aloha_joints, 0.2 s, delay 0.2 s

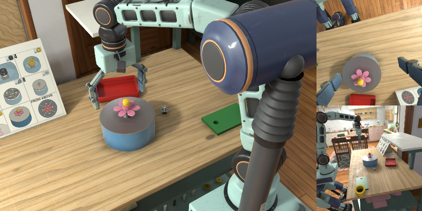R joints -19 8 10 94 -1 78 30, 410 204 251, 0 0 -100, 0 100 0, 138. Torso joints 221. Camera -370 543 932, 65 -40 -64, -53 -85 -1
[-0.333, 0.134, 0.179, 1.644, -0.024, 1.365, 0.516, 1.00, 0.221]

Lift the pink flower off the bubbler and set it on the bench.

[-0.317, 0.155, 0.168, 1.635, -0.026, 1.353, 0.488, 0.71, 0.221]
